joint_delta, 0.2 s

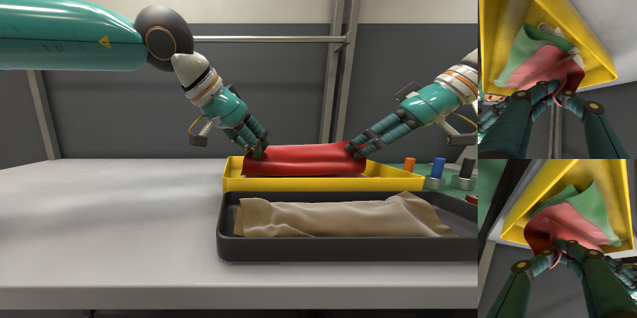R joints 88 97 -73 113 -67 31 68, 548 -250 78, 47 55 -69, -76 65 0, 0, tips 0 -2 145, 12 4 147, -12 4 147. L joints 96 53 -67 113 -120 52 128, 551 -35 76, 45 -56 -69, 78 63 0, 0, tips 0 3 145, 12 -4 147, -12 -5 147. Torso joints 413. Base. Head 0 13. Camera 193 0 135, 98 0 -22, 0 -100 0

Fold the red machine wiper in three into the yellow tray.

R500500500500500501500501t500520488i500485492m500483491 L499499500500498501502501t500480488i500516492m500516492 B500500500 E500501
